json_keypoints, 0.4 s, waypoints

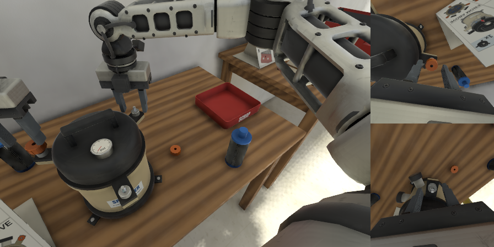R 511 -101 193, -1 0 -100, -51 -86 1, 48. L 472 129 232, -1 0 -100, 40 92 0, 48. Base. Camera 112 -40 508, 62 -34 -71, -48 -88 0
{"right": {"points": [511.9, -100.1, 313.4, 528.3, -71.3, 193.1, 493.6, -129.7, 193.6]}, "left": {"points": [473.2, 128.9, 352.0, 485.4, 160.6, 232.0, 458.5, 98.1, 232.0]}, "base": [0.0, 0.0, 0.000]}

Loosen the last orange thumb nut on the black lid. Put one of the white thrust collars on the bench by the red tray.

{"right": {"points": [511.2, -100.6, 301.5, 528.0, -71.7, 181.4, 493.4, -130.2, 181.7]}, "left": {"points": [481.4, 125.5, 317.0, 496.2, 156.3, 197.0, 464.8, 96.0, 197.0]}, "base": [0.1, 0.0, 0.000]}
